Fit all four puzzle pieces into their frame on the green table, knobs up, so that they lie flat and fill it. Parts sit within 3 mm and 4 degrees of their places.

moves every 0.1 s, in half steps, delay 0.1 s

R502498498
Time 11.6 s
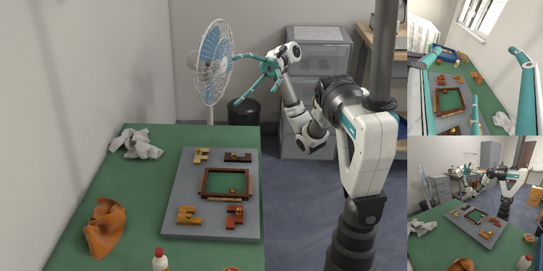C531 R532644568439507421421502561175t500404700i583548700m417548700e602722606

B499496500
B498484500
B496469500
B493456500
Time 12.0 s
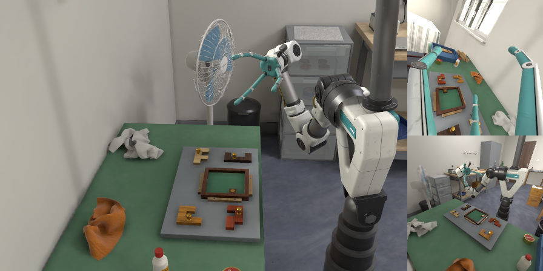C531 R533644570439507421421502561175t500404700i583548700m417548700e602722608

B492449500
B492448500
B493453500
R503496492 B494463500
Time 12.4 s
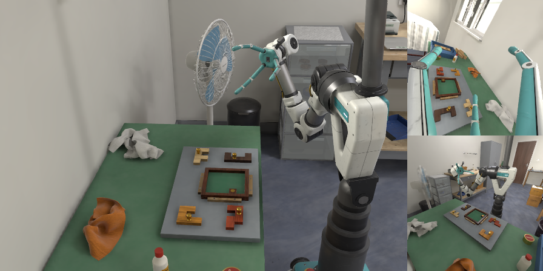C531 R535644596439507421421503561175t500404700i583548700m417548700e604722629

B496477500
B498492500
hold
hold
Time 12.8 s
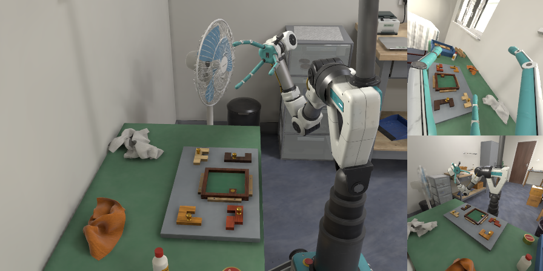C531 R536644604439506421421503561175t500404700i583548700m417548700e605722642

hold
hold
hold
R490514499504496498500 B500500500
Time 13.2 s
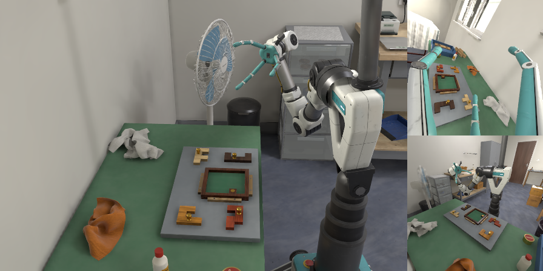C531 R536644602439507421421502561175t500404700i583548700m417548700e606722641

R475530488507492493500
R452556474517486486500
R431578468522482480500
R417596467530480475500
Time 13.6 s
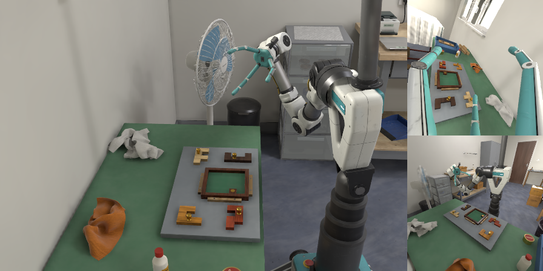C531 R530651600444515418418503556175t500404700i583548700m417548700e605722641

R408602464534478471500
R404602462539478464500
R404598462543478460500
R411584468546482456500
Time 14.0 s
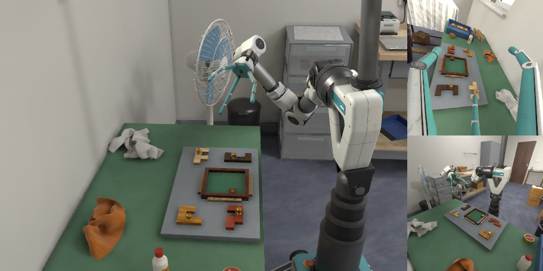C531 R515671594462540417411509545175t500404700i583548700m417548700e599714650

R425566473546488458500
R448542483539494466500
R469522491528500475500
hold
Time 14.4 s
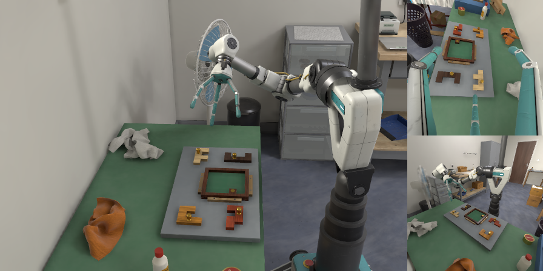C531 R504684590481567428411520541175t500404700i583548700m417548700e585692665

hold
R500496500502500500500
R502496498
hold
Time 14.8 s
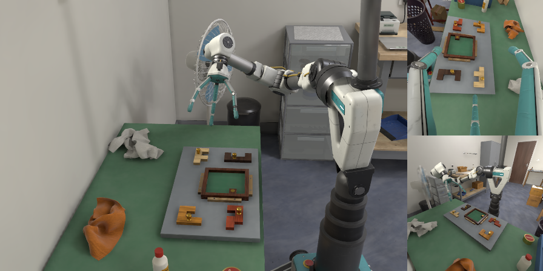C531 R503685591484570431412522543175t500404700i583548700m417548700e582686667

hold
R498498496500504496500t500505500i495497500m505497500
R490502495501508490500t500511500i491495500m509495500
R475506490502514478500t500512500i490494500m510494500
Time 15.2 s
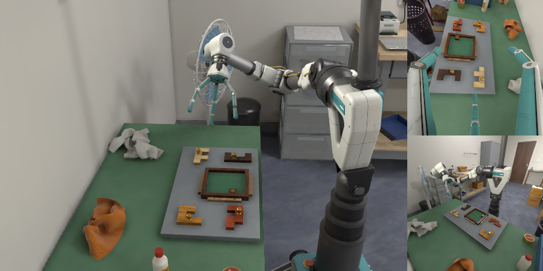C531 R502685590484571431413523544172t500407700i580546700m420546700e581686667

R463512485505516469500t500511500i491495500m509495500
R450522482511514463500t500511500i490495500m510495500
R442530479519508460500t500511500i491495500m509495500
R442538477527492469500t500511500i491494500m509494500e384472456
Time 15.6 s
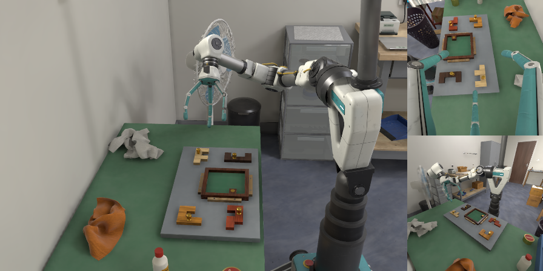C531 R496688589492576435423537552141t500424700i566539700m433539700e573681667

R448546477536470481500t500511500i491494500m509494500e385456454
R462548481540454496500t500511500i490494500m510494500e404440464
R477544486539444509500t500511500i490495500m510495500e427432474
R489540491535440515500t500511500i490495500m510495500e448434485
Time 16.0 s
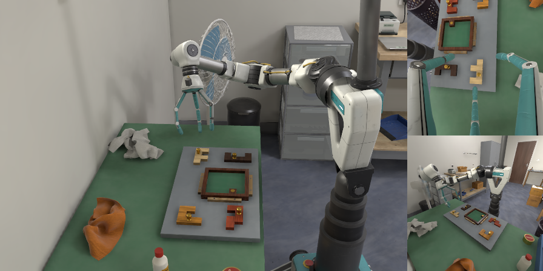C531 R488698586511587452418535545112t500438700i555531700m445531700e553675659

R497536492532438519500t500511500i490494500m510494500e463434491
R502534496530438521500t500511500i490494500m510494500e473452492
R506532495528436524500t500512500i490494500m510494500e479466492
R510530495526436526500t500512500i490494500m510494500e488472497
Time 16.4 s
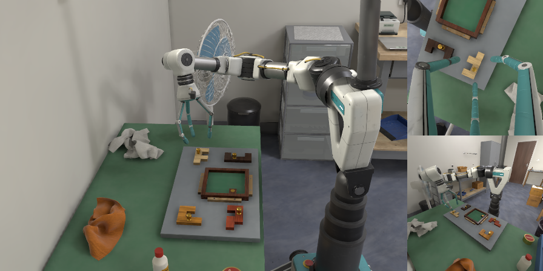C531 R488705587515596476403519516083t500453700i542524700m458524700e544664656

R512530495524436526500t500512500i490494500m510494500e494474501
R512526497520440524500t500512500i489494500m511494500
R512522497518448520500t500513500i489494500m511494500
R510516499513460515500t500506500i490495500m510495500
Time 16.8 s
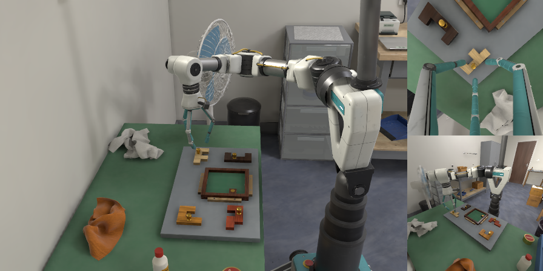C531 R488711588506600494402504480052t500469700i529517700m471517700e542659656

R508510497509472511500t500504500i495497500m505497500
R506504497505484506500t500505499i496497499m504497499
Rt500502500i499499500m501499500
hold
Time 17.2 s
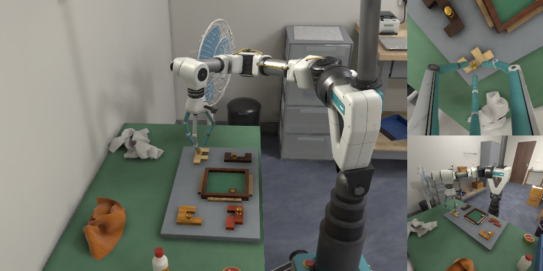C531 R489713588500600500406500465035t500477699i521512699m479512699e543659656

Rt500498500
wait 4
R504496498
R504496496
hold
hold
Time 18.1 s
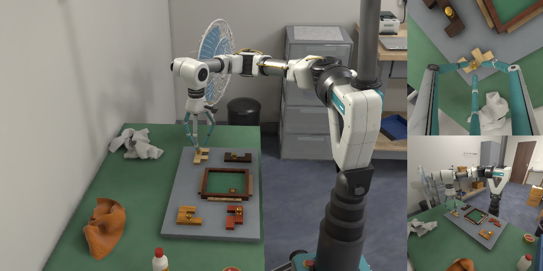C531 R489713588500600499406500465036t500476699i521512700m479512700e543659656

hold
R502508502t500503500i497498500m503498500
R502520504t500505500i495497500m505497500
R502532504i495497500m505497500
R502536502t500504500i495497500m505497500
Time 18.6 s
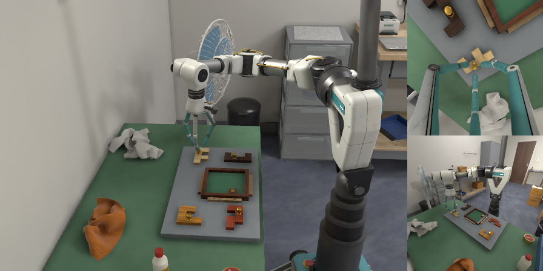C531 R489714588500600500406500465030t500478699i519510700m481510700e543659656

R502532500t500504500i495497500m505497500
R502524498t500504500i495497500m505497500
R502512498t500504500i495497500m505497500
Rt500504500i495497500m505497500
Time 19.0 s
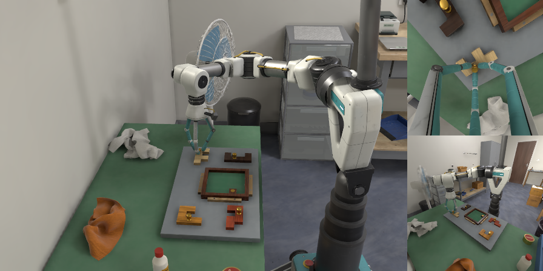C531 R489720589500600500406500465017t500484699i512507700m487507700e544661657

R502500498t500505500i499500499m501500499
Rt500505498i492496496m508496496
Rt500511496i485491493m516491493
Rt500515494i479487490m522486490
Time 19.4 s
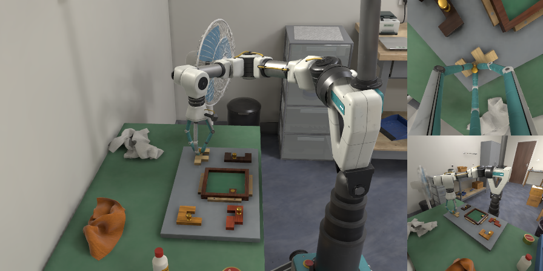C531 R489721589500600500406500465012t500487700i510506699m490507699e544662657

Ri481488491m520487491
Ri481489492m518488492
hold
hold
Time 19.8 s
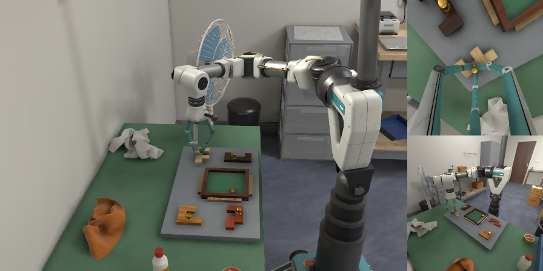C531 R489721589500600500406500465008t500488699i508504698m492505699e544662657

R502488498
R502476498
R502462498
R504452496500502502500
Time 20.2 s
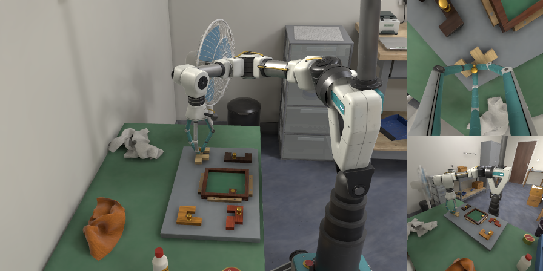C531 R489720589500600499406500465008t500488699i508504699m492505699e544661657

R509454487500510502500
R518462472502522500500
R531478447502544500500
R541488422500564500500t500514494i482490492m517487492e469502471
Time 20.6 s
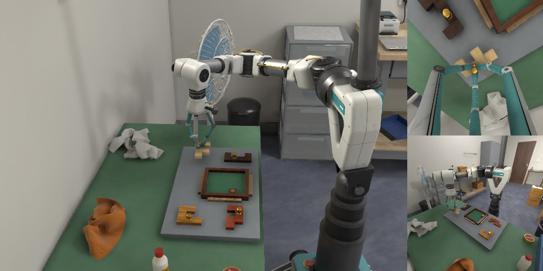C531 R490713587500600500405500470008t500488699i508504699m492505699e543659656

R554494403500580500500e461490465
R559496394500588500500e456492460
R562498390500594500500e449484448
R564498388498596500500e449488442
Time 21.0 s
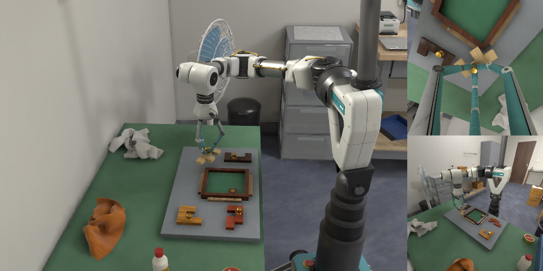C531 R498712572499600500401499512008t500487698i507504698m492504699e535658650

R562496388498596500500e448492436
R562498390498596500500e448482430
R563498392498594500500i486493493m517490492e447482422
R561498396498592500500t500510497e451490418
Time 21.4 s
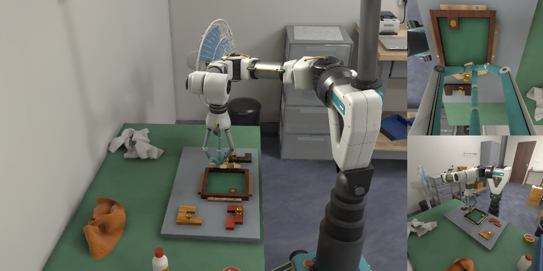C531 R508712553499600500423500564000t500492696i503500696m495502697e525656638

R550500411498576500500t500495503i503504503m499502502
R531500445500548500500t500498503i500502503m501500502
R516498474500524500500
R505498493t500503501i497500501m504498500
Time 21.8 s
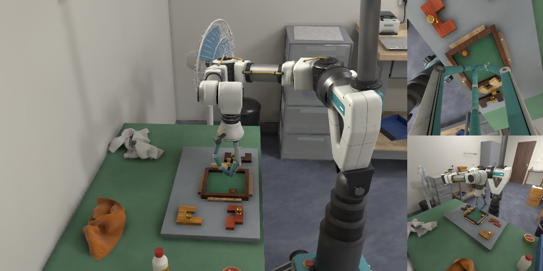C531 R517712537499600500459500591003t500489699i505501699m494503699e517655624

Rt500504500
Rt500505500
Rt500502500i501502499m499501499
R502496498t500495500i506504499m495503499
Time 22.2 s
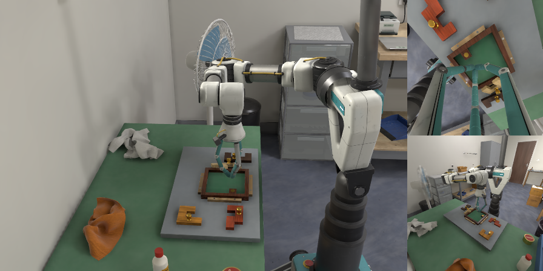C531 R517712537499600500463500593000t500492700i505502701m495503701e517655623

R502494500t500489499i510506499m490506499
R503492514496496500500t500485500i514508500m486508500
R503494534490488501500t500488500i511506500m489506500
R502496572478476504500
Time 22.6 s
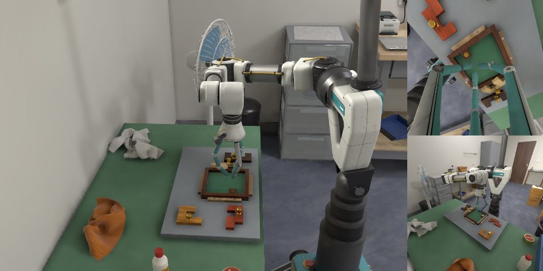C531 R517711537499600499462500593022t500482699i515508700m485509699e517655624

R504498610468464507500e626532674
R504498636461458510500e676542697
R505500646459456514500e714534690
R502500630465460515500
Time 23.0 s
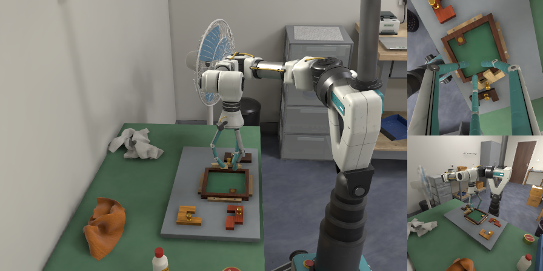C531 R517711552498598482446514583036t500475700i521512700m479512700e536659650

R501502598473470512500
R501502558483480510500
R500504526
R501504506
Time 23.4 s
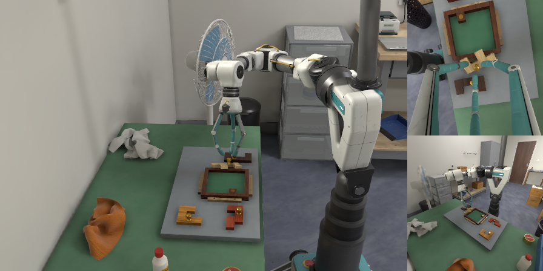C531 R517711570495593464430523567036t500475700i521512700m479512700e566659671

hold
hold
hold
hold
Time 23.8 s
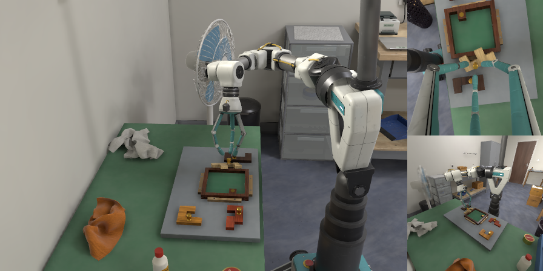C531 R517712571495593463428523566036t500475700i521512700m479512700e568658672

hold
R502498500
hold
R502498500
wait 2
